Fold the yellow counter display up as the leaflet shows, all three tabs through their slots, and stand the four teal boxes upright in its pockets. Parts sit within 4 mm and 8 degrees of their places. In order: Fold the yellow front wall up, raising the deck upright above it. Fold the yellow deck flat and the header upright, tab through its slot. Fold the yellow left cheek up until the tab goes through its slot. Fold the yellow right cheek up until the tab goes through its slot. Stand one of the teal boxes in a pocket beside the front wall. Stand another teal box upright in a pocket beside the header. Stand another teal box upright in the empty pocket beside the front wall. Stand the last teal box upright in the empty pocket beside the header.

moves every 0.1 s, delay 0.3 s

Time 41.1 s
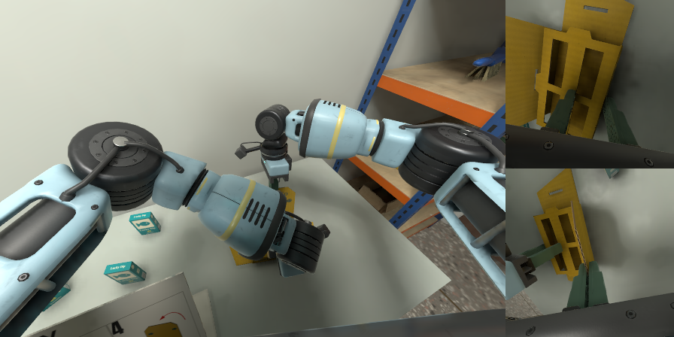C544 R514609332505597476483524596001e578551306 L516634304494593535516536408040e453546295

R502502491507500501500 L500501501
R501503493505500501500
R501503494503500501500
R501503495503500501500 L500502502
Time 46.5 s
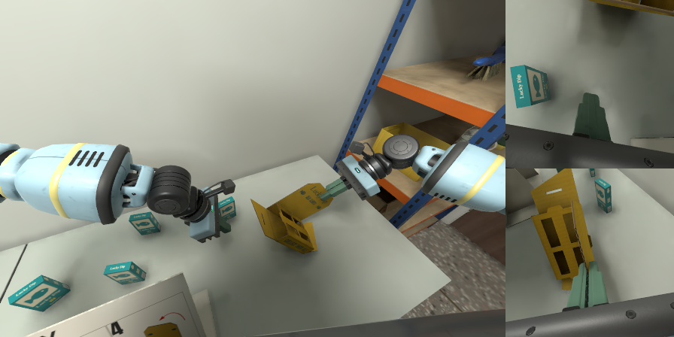C544 R546606329425565486482500598001e629564272 L482619310539591511518504402000e392538283

R475497496503500480500 L505507502
R475498496503500480500 L506509501
R475500496504500481500e469485529 L506509501
R475502495504500481500e466484528 L506508501
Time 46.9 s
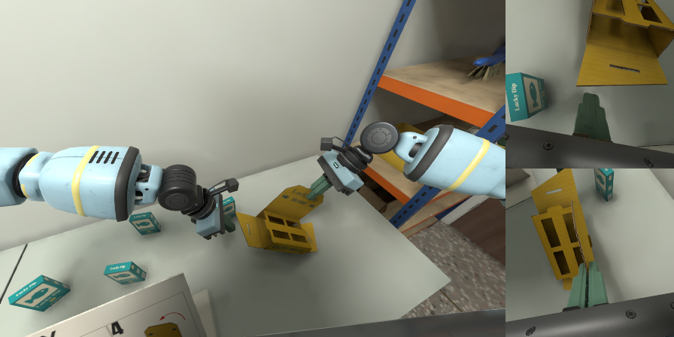C544 R536603327447584490482500598001e624559280 L484623312541591507518500402000e395542285

R476503495503500482500e463487527 L509509501
R478505496502500483500e461490524 L510511502e510505506
R482506497502500485500e464492520 L501516500e504507502
R484505498502500488500 L490518499e494508497
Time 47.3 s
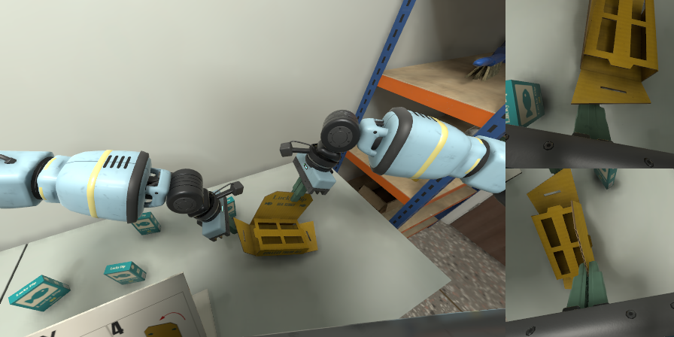C544 R525604325474596495483500598001e611553292 L487626313541591507518500402000e397545286

R487507498502500491500 L482522496e488511494
R491505499502499493500 L480520497e486510492
R495504498 L482518497e488508493
R498503499500500498500 L485515498
